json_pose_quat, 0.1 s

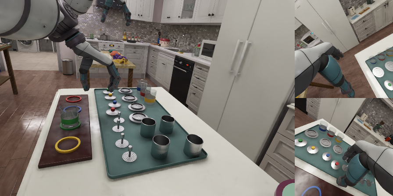R 677 -197 134, -1 0 -100, 100 -4 -1, 69, tips 21 13 153, 30 103 155, 5 103 155. L 819 189 383, 0 0 -100, -100 0 0, 119, tips 22 14 152, 30 -130 154, 6 -130 154. Camera 607 -798 353, 39 83 -39, 92 -38 11
{"right": {"position": [0.677, -0.197, 0.134], "rotation": [0.003, -0.719, -0.695, 0.002], "gripper": 0.069, "thumb": [0.021, 0.013, 0.153], "index": [0.030, 0.103, 0.155], "middle": [0.005, 0.103, 0.155]}, "left": {"position": [0.819, 0.189, 0.383], "rotation": [0.001, -0.707, 0.707, 0.001], "gripper": 0.119, "thumb": [0.022, 0.014, 0.152], "index": [0.030, -0.130, 0.154], "middle": [0.006, -0.130, 0.154]}}

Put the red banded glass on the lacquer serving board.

{"right": {"position": [0.726, -0.169, 0.135], "rotation": [0.000, -0.720, -0.694, -0.002], "thumb": [0.021, 0.014, 0.153]}, "left": {"position": [0.818, 0.189, 0.384], "rotation": [0.001, -0.707, 0.707, 0.000]}}
